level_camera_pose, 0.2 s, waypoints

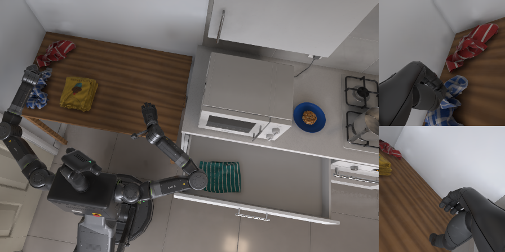R -169 1421 573, -11 91 40, -25 -42 87, 57, tips 15 11 124, 21 83 125, 4 83 125, -13 83 122, -27 85 109. L -835 1513 850, -6 99 11, 50 13 -86, 0, tips 15 -51 119, 17 -57 125, 3 -53 124, -12 -49 122, -27 -52 109. Base. Camera 2441, 5 94 34, 100 -5 0
R458855393489591540475458587057t500500500i500500500m500500500r500500500l500500500 L291878463494599511550513414000t500500500i500500500m500500500r500500500l500500500 B500500500

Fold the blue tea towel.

R458855393488591540475458587057 L290871462492598516548518414000t505478487i503521491m502506497
